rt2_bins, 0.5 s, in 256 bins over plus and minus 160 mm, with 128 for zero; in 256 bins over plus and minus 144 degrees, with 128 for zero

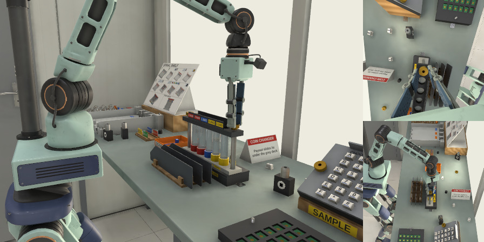R 481 -191 205, 0 0 -100, -89 -46 0, 29. Base. Camera -27 -887 383, 42 88 -21, 90 -43 0

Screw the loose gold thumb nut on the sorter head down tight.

0 128 128 128 128 128 117 254 128 128 128
